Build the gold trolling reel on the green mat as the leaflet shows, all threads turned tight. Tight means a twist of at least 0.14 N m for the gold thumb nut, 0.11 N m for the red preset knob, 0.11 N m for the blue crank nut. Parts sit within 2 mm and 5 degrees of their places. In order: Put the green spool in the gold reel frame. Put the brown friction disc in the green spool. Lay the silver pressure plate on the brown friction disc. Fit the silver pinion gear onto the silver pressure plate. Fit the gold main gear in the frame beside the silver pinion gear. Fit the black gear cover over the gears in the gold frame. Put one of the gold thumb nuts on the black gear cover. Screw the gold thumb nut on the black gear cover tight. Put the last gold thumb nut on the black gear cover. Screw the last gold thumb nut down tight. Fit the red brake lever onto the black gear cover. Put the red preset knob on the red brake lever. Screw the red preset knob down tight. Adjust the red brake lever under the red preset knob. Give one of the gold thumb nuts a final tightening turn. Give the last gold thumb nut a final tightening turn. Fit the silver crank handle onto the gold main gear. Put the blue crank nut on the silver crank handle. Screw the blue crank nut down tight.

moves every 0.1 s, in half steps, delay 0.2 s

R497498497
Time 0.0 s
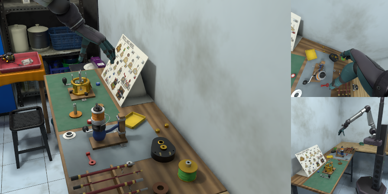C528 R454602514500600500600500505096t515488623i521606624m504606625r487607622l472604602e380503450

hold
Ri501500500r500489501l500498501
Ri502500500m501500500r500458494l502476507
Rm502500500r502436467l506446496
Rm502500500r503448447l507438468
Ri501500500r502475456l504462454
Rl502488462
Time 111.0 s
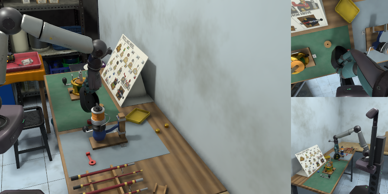C528 R427659569426552542546585475000t514539624i524553625m503552625r490543556l478542551e376572525

R449506528525500541500
R450508526523500541500
R453508523520500538500t504525488i496484492m502487492
R455512522518500535500
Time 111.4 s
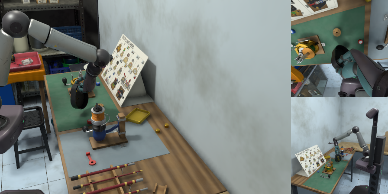C528 R418659575415524547521597488000t514539624i524553625m503552625r490543556l478542551e382576525

R460512521518500531500
R462510520516500528500
R465508516514500523500
R471506514512500521500
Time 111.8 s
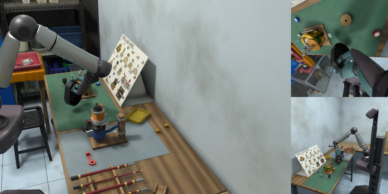C528 R410660580413500549500600500000t514537624i527549624m504551624r490543556l478542551e388579525

R476506511510500516500
R483504507507502513500
R488502505504500508500t505528488i493486493
R493500502503500505500
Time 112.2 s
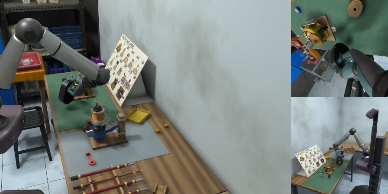C528 R405661582413486548488599507000t514537624i527549624m504551624r490543556l478542551e391582526

R496500499
Ri499487494
Rt504527488i501488495m501490494
hold
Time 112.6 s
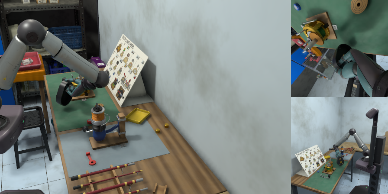C528 R404661583414483548485599508000t515538624i519551625m504550623r490543556l478542551e392582526

Rt503527488i500486494m502489494
Rt502527488m503488493
R498498499t501525489m502490494
R503506505507502498500t500523491m501492496
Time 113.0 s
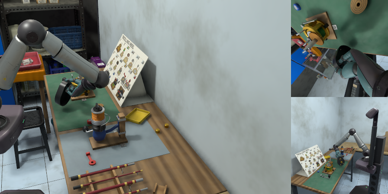C528 R404661583414483548485599508000t516538624i523552625m504550624r490543556l478542551e392582526

R508514509515504498500t499521491i495488494m500494496
R511520506521504498500t499520492i496489495m500494497
R511522499523504501500i497491496m499495497
R508520496524504503500t500518493i499492497
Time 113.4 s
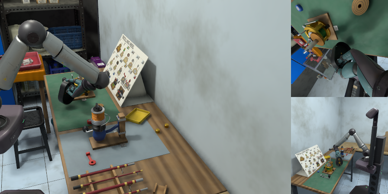C528 R405663584414481548486598513000t515537624i522550624m507552624r490543556l478542551e395584525

R506518495522506505500i498492496
R503512497516504503500
R501506496
R501504498
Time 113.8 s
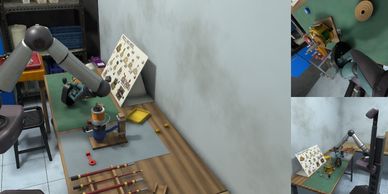C528 R407666584416473547484595527000t514538624i523551625m507552625r490543556l478542551e400589523

R501504496
R506504494
R511504491
R518504489
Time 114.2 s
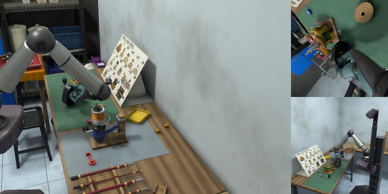C528 R408667584416472547485594529000t514538624i523551624m507553625r490543556l478542551e401590523

R523506486
R528508486
R530510484t501517494i498493497
R530512484
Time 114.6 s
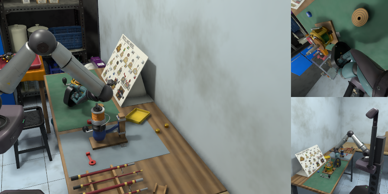C528 R411668582416472547485594529000t514538624i523550624m507553625r490543556l478542551e403592523

R528516484
R523514486
R516512490
R508508494
